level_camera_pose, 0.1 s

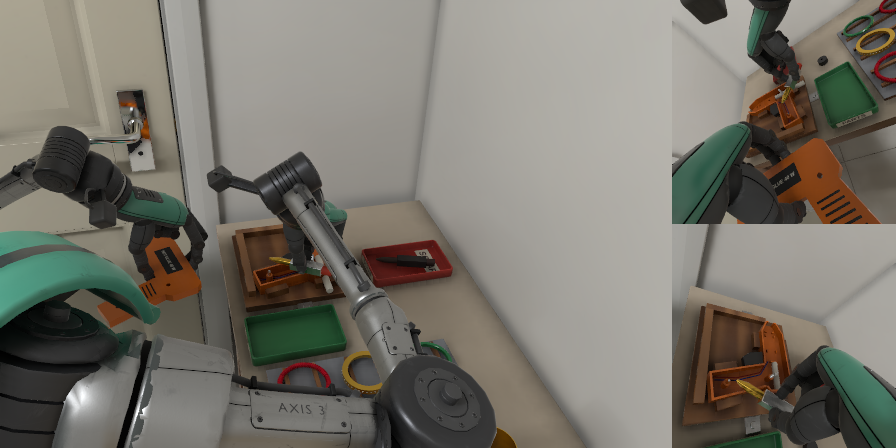R -28 573 704, -1 100 -2, 31 2 95, 3, tips 16 34 124, 16 60 125, 7 45 63, -10 42 56, -22 41 51. L -222 566 676, 0 100 0, -86 0 -51, 46, tips 16 -15 124, 23 -77 125, 6 -76 125, -10 -43 56, -22 -42 51. Base. Camera 659, 2 58 81, 100 -3 0
R493643426499600498531502595003t500500500i500500500m500500500r500500500l500500500 L445642419500600500414500449046t500500500i500500500m500500500r500500500l500500500 B500500500

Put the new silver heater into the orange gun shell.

R493643433500600498551502586000t502512496i502488496m500499501r500501500 L445641419500600500414500449031t503469492i499516497m499515495
